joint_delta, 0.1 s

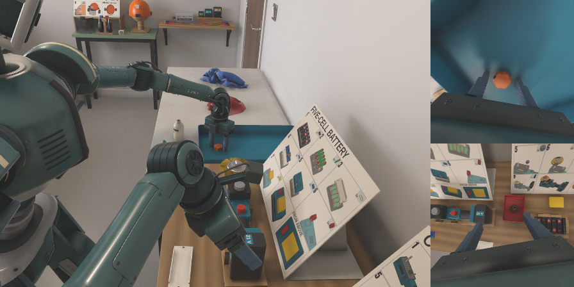R joints 76 58 -64 125 -113 84 48, 473 -200 1077, 52 13 -84, 26 -97 0, 88. L joints 59 59 -74 55 -96 72 45, 485 531 820, 0 -1 -100, 78 -63 1, 55. Torso joints 431. Base. Camera 390 -604 1511, 6 86 -51, 100 -5 4

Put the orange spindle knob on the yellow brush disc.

L499500500500500499502500 B500500500
